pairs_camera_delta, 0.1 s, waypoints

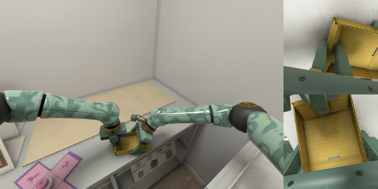R -51 244 553, -61 71 35, -17 -55 82, 98. L -124 241 535, 1 83 56, 98 -11 14, 15. Base. Camera 529, 0 -83 -56

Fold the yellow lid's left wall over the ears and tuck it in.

R: position x=+1 y=+3 z=+2 rotation rx=+0.2 ry=+0.9 rz=-0.4 grip=-5 | L: position x=-1 y=-2 z=+0 rotation rx=-0.1 ry=+0.2 rz=+0.0 grip=-5 | base forward=+0 left=+0 turn_left=+0.0
